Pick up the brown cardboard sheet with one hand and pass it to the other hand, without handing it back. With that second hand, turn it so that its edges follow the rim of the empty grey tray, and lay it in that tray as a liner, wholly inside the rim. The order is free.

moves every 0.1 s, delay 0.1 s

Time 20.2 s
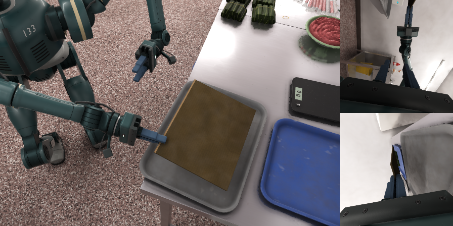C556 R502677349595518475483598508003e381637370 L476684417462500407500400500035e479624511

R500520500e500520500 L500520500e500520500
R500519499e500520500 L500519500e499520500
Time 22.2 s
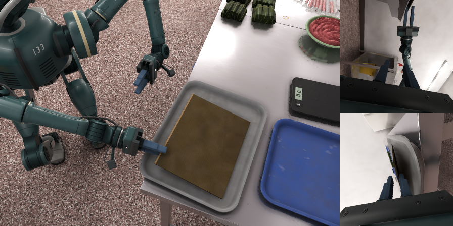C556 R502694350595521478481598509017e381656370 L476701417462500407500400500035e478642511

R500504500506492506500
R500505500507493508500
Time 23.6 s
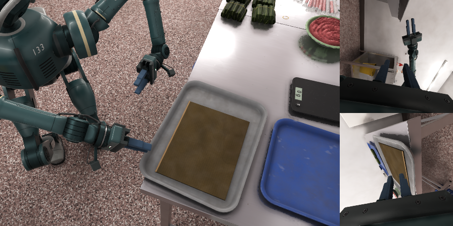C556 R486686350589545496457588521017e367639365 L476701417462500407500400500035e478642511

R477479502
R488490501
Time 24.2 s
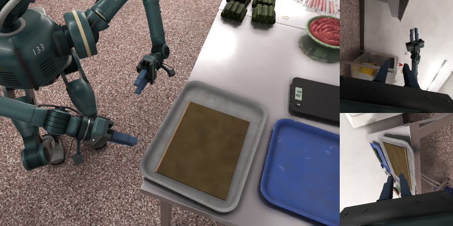C556 R480680351589545496457588521017e360633364 L476701417462500407500400500035e478642511

R500500500
hold
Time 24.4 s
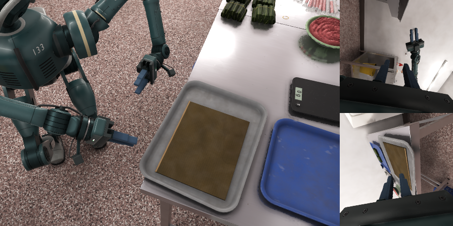C556 R480680351589545497457588521017e360633364 L476701417462500407500400500035e478642511

hold
hold
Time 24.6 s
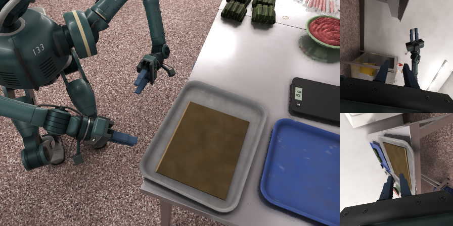C556 R480680351589545497457588521017e360633364 L476701417462500407500400500035e478642511

hold
hold
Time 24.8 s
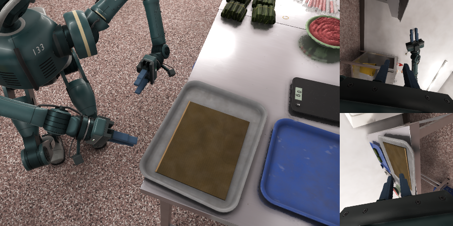C556 R480680351589545497457588521017e360633364 L476701417462500407500400500035e478642511

done
